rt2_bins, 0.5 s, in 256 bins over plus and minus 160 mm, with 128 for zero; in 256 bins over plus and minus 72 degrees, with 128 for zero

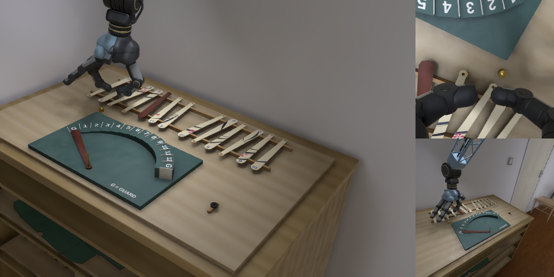R 755 127 862, -6 10 -99, -45 88 12, 15, tips 0 -20 158, 30 124 157, 0 17 160, -30 125 157. Camera -65 -796 1472, 69 49 -52, 61 -79 7

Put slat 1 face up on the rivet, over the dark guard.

0 205 173 118 123 125 99 230 128 128 128 128 128 128 128 128 128 128 128 128
